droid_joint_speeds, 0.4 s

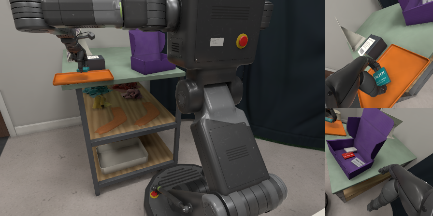R joints 94 52 -88 84 107 -58 -9, 555 -210 974, -14 15 -98, 76 65 0, 96, tips 15 -12 123, 24 104 125, 6 107 125, -10 40 66, -21 39 59. L joints 84 86 -93 101 89 -41 -3, 456 446 880, 0 0 -100, -96 29 0, 47, tips 15 -15 124, 23 -78 125, 6 -78 125, -10 -43 56, -22 -42 51. Torso joints 268. Base. Camera -611 444 1148, 83 -35 -44, -38 -93 2

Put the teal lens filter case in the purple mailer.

[0.00, 0.00, 0.00, 0.00, 0.00, 0.00, 0.00, 0.00, 0.000, 0.000, 0.000, 0.000, 0.000, 0.000, 0.000, 0.000, 0.000, 0.000, 0.000, 0.000, 0.000, 0.000, 0.000, 0.00, 0.00, 0.01, 0.04, -0.05, -0.01, 0.09, 0.66, 0.000, 0.000, 0.000, 0.000, 0.000, 0.000, 0.000, 0.000, 0.000, 0.000, 0.000, 0.000, 0.000, 0.000, 0.000, 0.000, 0.000, 0.000, 0.000]
